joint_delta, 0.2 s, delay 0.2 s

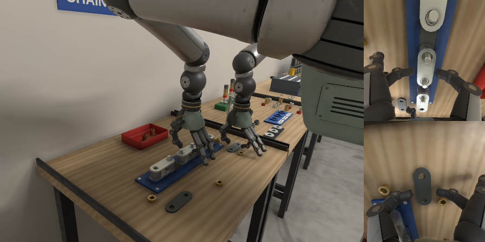R joints 97 45 -123 130 -64 -14 -10, 366 -207 11, 0 1 -100, -100 -1 0, 44, tips 0 -32 129, 23 103 129, 0 30 131, -23 103 129. L joints 100 9 -116 106 -64 2 5, 443 6 46, 2 -1 -100, 100 0 2, 40, tips 0 30 130, 23 -86 142, 0 -28 131, -23 -84 141. Torso joints 766. Base. Camera 54 580 415, 55 -75 -36, -79 -61 6

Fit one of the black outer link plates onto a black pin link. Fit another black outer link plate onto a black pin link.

R500500500500500500501500t500500500i500500500m500501500r500499500 L530595495633490474526505t500502499i500485488m500497500r500483489 B500500500
